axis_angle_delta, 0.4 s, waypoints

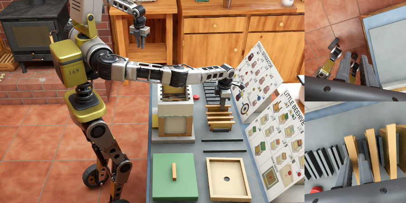R 575 -391 896, 0 0 -100, -51 -86 0, 13. L 401 160 1053, 0 0 -100, 50 -86 0, 18. Base. Camera -315 -1277 1877, 38 69 -61, 87 -50 -4

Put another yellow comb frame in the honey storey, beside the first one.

right position: -1.4 0.4 16.3; gripper: 0.0
left position: 0.0 0.0 0.0
base: 0.0 0.0 0.0
